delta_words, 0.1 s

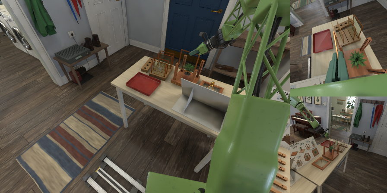R 313 481 867, -59 69 43, 59 0 81, 2. Base. Camera 1556, 0 73 69, 100 0 0

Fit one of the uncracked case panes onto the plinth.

R down 46 near 1 tipaway 0 close 2 B500500500
